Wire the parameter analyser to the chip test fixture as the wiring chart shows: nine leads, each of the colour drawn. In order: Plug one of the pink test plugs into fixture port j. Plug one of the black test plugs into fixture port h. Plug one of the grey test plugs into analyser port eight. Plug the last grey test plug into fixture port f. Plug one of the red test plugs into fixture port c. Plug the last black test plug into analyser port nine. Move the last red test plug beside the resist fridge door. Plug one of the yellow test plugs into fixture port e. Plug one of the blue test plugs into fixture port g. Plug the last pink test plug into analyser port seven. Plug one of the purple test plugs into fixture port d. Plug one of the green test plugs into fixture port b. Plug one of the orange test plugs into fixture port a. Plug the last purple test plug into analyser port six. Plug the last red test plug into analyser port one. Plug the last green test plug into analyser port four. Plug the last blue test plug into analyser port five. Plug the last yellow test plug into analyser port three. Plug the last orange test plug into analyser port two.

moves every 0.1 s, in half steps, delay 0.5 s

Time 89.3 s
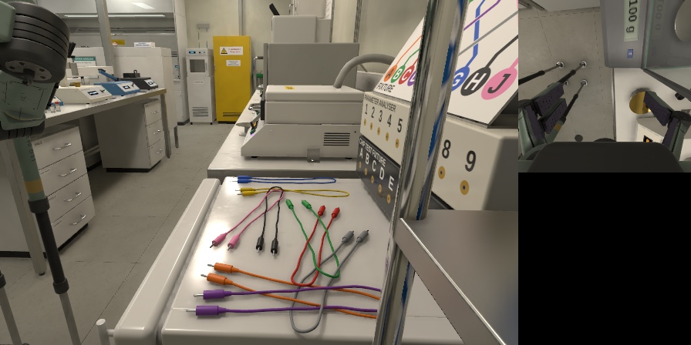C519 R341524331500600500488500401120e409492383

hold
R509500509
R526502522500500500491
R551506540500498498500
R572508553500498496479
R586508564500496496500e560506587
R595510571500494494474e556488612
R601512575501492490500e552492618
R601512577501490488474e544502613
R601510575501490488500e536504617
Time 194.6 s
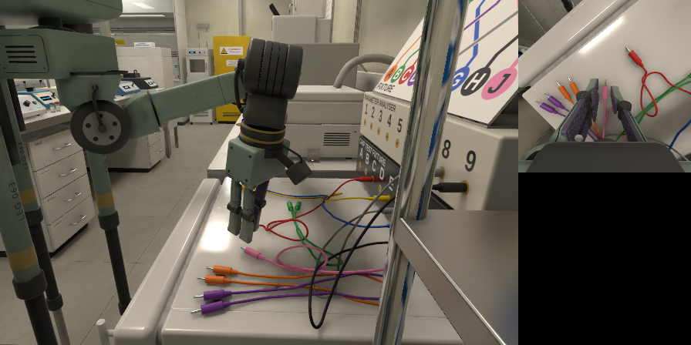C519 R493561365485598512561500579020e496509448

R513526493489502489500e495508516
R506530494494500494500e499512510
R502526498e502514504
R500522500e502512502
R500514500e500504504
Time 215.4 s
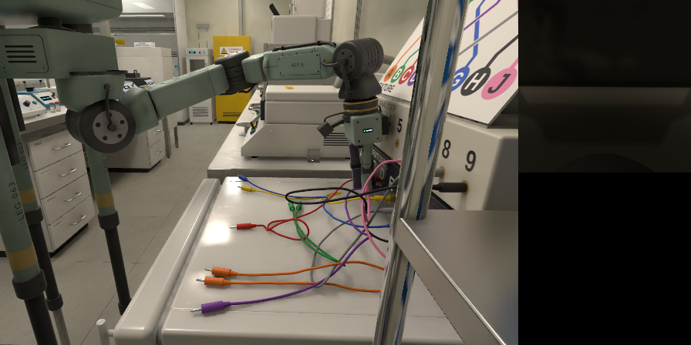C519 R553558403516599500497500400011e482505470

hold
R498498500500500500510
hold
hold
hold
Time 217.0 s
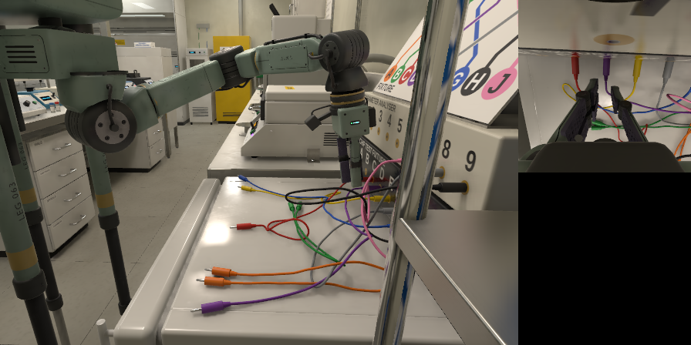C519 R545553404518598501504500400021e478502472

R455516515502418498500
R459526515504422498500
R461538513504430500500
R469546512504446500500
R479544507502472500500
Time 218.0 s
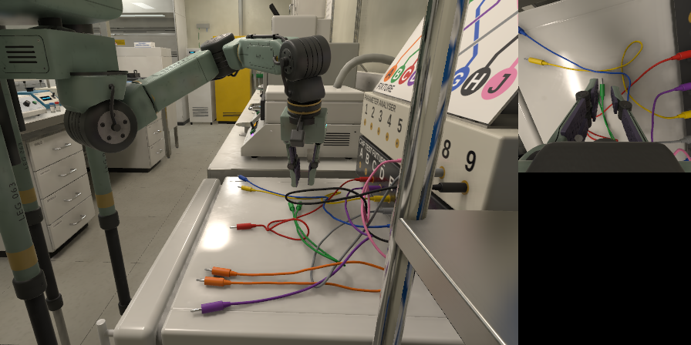C519 R521558410506597524597500475021e472494474

R505506512506500498495
R510510523512502497500
R510514525518502495500
R507514519523504494500
R503520510520502495500
R504524506514502497500e513492481
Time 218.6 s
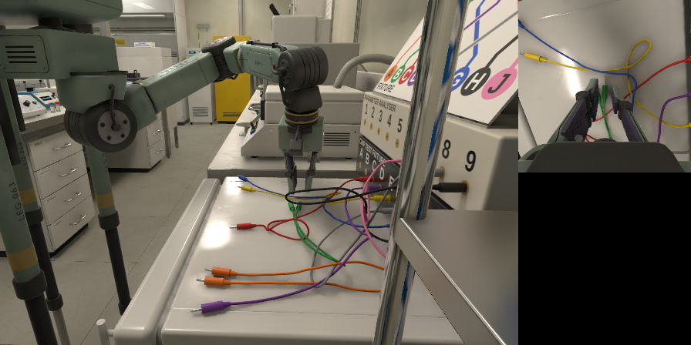C519 R520561411506597524597500477021e473496475

R502524504
R500520502
R500516500
R498512500500500500513
R494506500
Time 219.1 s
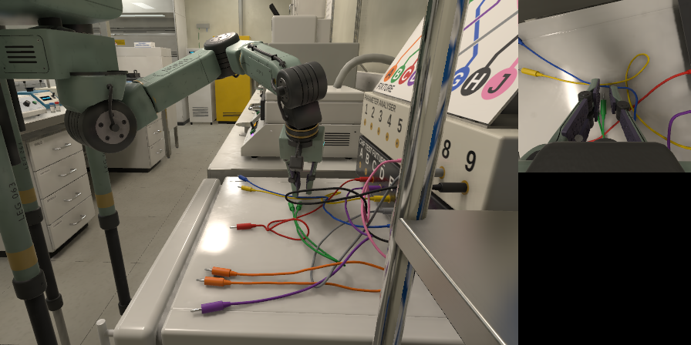C519 R522565415510592539597500475016e475494471

R490500501
R490500503
R496502502500500500487
R502502500
R506502496
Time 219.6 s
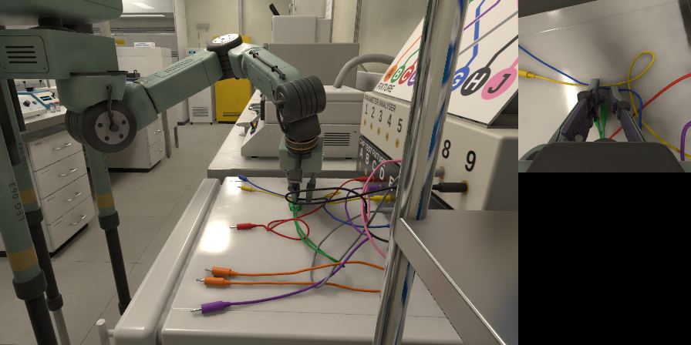C519 R522569416511591541597500474020e477495470

R505502490494500502500
R499502482488500503500
R495504480480500505500
R495504482471500508500
R495506482469500508500
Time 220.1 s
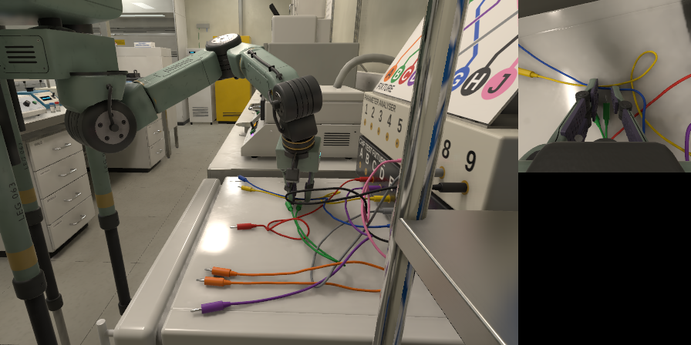C519 R521569416511591541597500474018e476495471

R495504480471500506500e484528529
R496504478477500506500e488520521
R495504480484500505500
R495504482492500503500
R495502482
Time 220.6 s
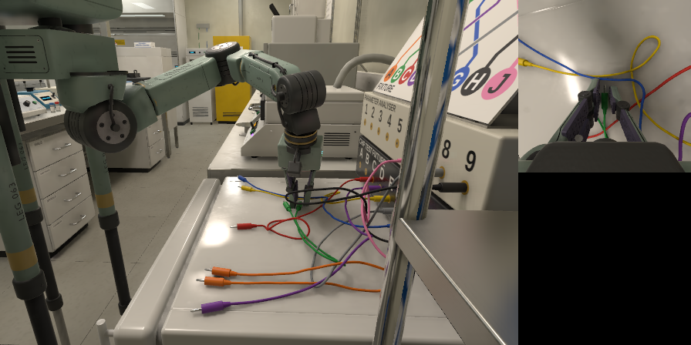C519 R521570412506597525597500474016e475499474

R495502484
R497502490
R498502496
hold
R500502498498500500484
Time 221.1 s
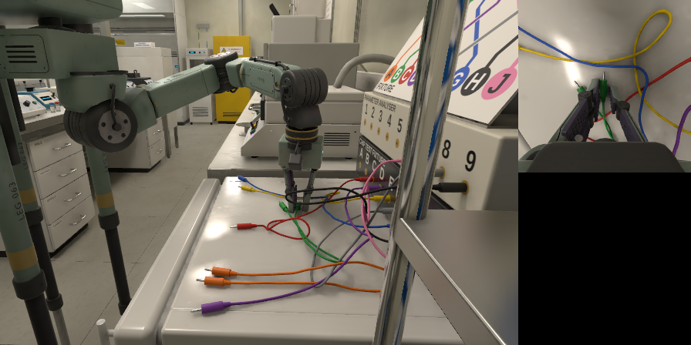C519 R520571407502599510597500474016e473505479

hold
hold
hold
hold
hold
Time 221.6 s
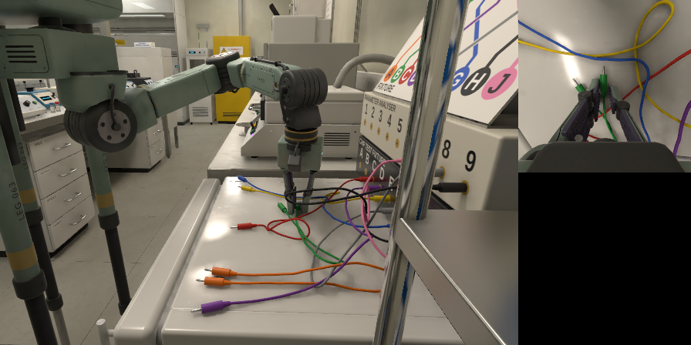C519 R519571405502599510597500474016e474505478

hold
hold
hold
hold
R503484514
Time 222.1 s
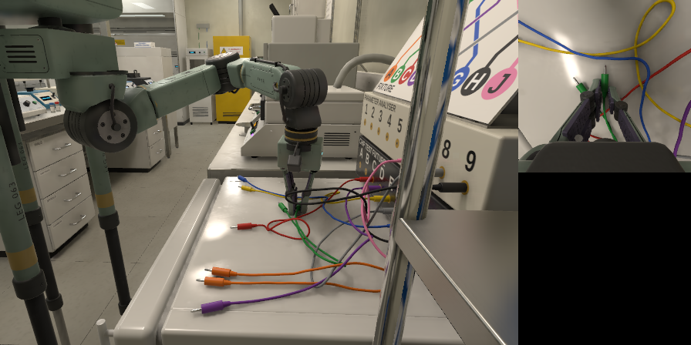C519 R519571405502600509597500474011e474505478

R506466529502502500500
R511446545500516500500
R518440555500534500500
R522446554500552500500e466496526
R525460546500566500500e474504520
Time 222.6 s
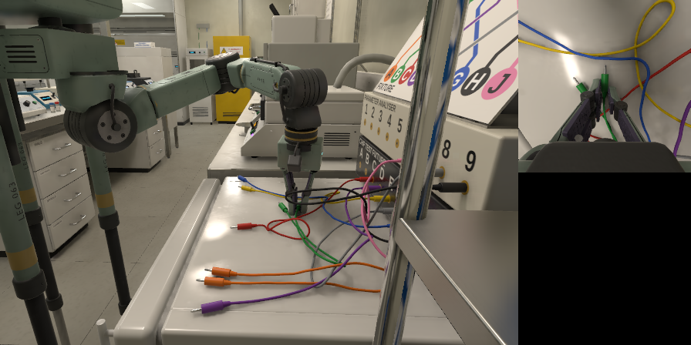C519 R519571405502600509597500474011e474505478

R527472540500574500500e483514517
R529480538500576500500e487522517
R532486532500578500500e495524512
R536492529502578500500e499524508
R542498527502578500500e506524502
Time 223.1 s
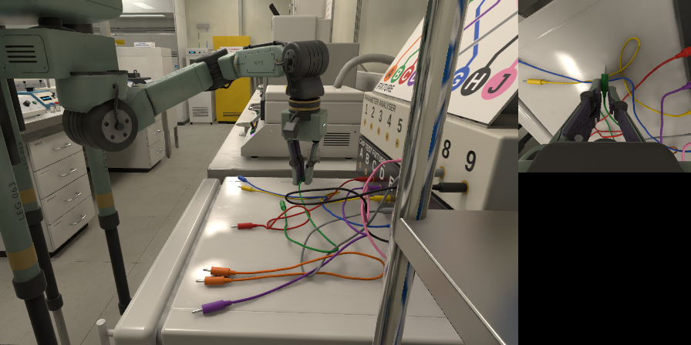C519 R523558417505600508586500448011e466503483

R548504524500572500500e512528499
R561512520500558500500e525528490
R569520517500538498500e531520482
R560520508502518498500
R544516503
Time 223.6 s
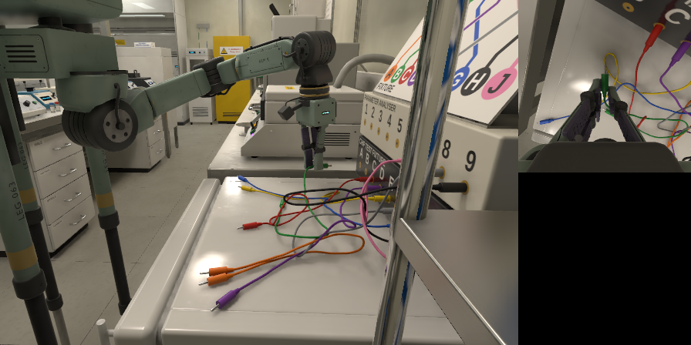C519 R531553425509600503539500408011e464508487

R522508500500500498500
R508502501
hold
hold
hold
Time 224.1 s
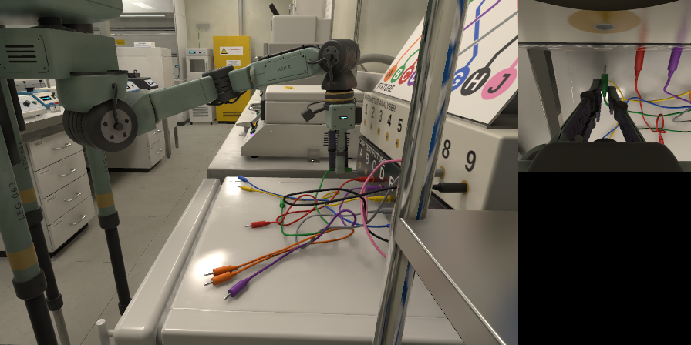C519 R546557430508600500496500400011e470514484

hold
hold
R506500500
R512500499
R516500499
